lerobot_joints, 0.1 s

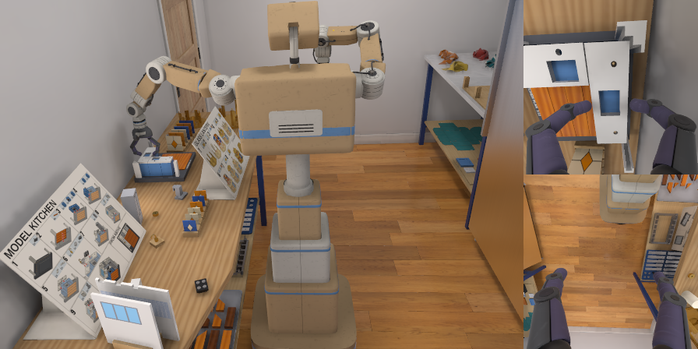R joints 116 10 -101 90 -84 25 79, 392 -119 268, 0 0 -100, 0 100 0, 126, tips 0 -74 146, 0 74 147. L joints -47 117 -34 69 -6 40 19, 210 720 92, 0 -1 -100, -1 100 -1, 52, tips 0 34 132, 0 -34 133. Torso joints 622. Base. Camera -1545 -26 959, 87 10 -49, 8 -99 -7
{"right_j1.pos": 115.7, "right_j2.pos": 9.9, "right_j3.pos": -101.1, "right_j4.pos": 90.0, "right_j5.pos": -83.6, "right_j6.pos": 25.1, "right_j7.pos": 79.0, "right_grip.pos": 100, "right_thumb_x.pos": 0.0, "right_thumb_y.pos": -74.4, "right_thumb_z.pos": 146.1, "right_index_x.pos": 0.0, "right_index_y.pos": 73.6, "right_index_z.pos": 146.7, "left_j1.pos": -47.1, "left_j2.pos": 117.4, "left_j3.pos": -33.8, "left_j4.pos": 68.8, "left_j5.pos": -6.4, "left_j6.pos": 39.8, "left_j7.pos": 18.9, "left_grip.pos": 41, "left_thumb_x.pos": 0.0, "left_thumb_y.pos": 34.2, "left_thumb_z.pos": 131.6, "left_index_x.pos": 0.0, "left_index_y.pos": -34.1, "left_index_z.pos": 133.2, "t1.pos": 622.1, "forward.pos": 0.0, "left.pos": 0.0, "turn_left.pos": 0.0}

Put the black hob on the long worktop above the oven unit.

{"right_j1.pos": 115.7, "right_j2.pos": 10.0, "right_j3.pos": -101.1, "right_j4.pos": 90.0, "right_j5.pos": -83.6, "right_j6.pos": 25.1, "right_j7.pos": 79.0, "right_grip.pos": 100, "right_thumb_x.pos": 0.0, "right_thumb_y.pos": -74.4, "right_thumb_z.pos": 146.1, "right_index_x.pos": 0.0, "right_index_y.pos": 73.6, "right_index_z.pos": 146.8, "left_j1.pos": -42.9, "left_j2.pos": 118.4, "left_j3.pos": -37.4, "left_j4.pos": 71.0, "left_j5.pos": -6.9, "left_j6.pos": 39.8, "left_j7.pos": 18.4, "left_grip.pos": 40, "left_thumb_x.pos": 0.0, "left_thumb_y.pos": 32.9, "left_thumb_z.pos": 131.6, "left_index_x.pos": 0.0, "left_index_y.pos": -32.7, "left_index_z.pos": 133.0, "t1.pos": 622.2, "forward.pos": 0.0, "left.pos": 0.0, "turn_left.pos": 0.0}
